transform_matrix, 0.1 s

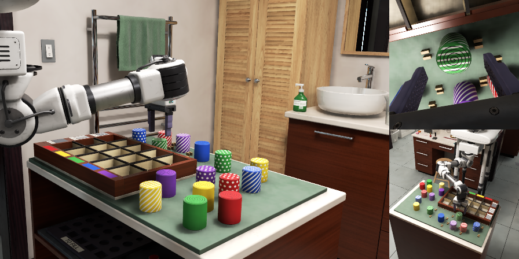R 796 180 106, 0 0 -100, 0 100 0, 76. Base. Camera -63 -834 405, 70 69 -22, 71 -71 3
matrix: -1.000 0.002 0.001 0.796 0.002 1.000 0.002 0.180 -0.001 0.002 -1.000 0.106; gripper: 0.076
base: 0.000 0.000 0.000

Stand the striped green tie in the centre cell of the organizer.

matrix: -1.000 0.003 0.003 0.795 0.003 1.000 0.000 0.180 -0.003 0.000 -1.000 0.102
